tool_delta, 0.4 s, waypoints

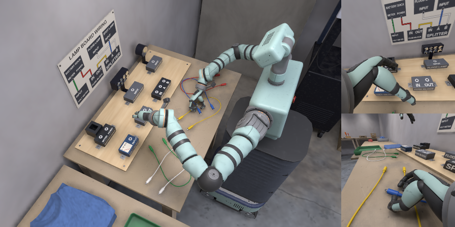R 150 1232 888, 26 71 -65, -93 0 -37, 16, tips 14 19 90, 15 57 92, 5 37 63. L -114 1040 726, 2 82 57, 100 0 -4, 81, tips 13 10 103, 18 -89 104, 3 -89 105. Base. Camera 2120, 0 82 58, 100 0 0

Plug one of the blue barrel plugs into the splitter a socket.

R494499510501500499492t500505500i500492500m500500499 L501500500500500500500 B500500500
